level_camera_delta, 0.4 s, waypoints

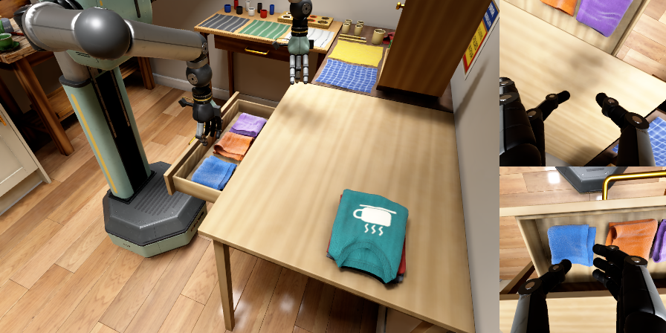R -138 666 830, 3 100 -2, 38 1 93, 33, tips 0 -27 145, 23 24 147, 0 24 147, -23 22 147. L 183 567 1076, 2 98 -21, 5 20 98, 40, tips 0 30 145, 23 -101 131, 0 -28 147, -23 -102 129. Base. Camera 1508, 0 70 72, 100 -1 0

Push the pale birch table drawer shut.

R452490508499500495486t500508500i500492500m500492500r500491500 L500500500500500500499t500500500i500498498m500500500r500500500 B500500500
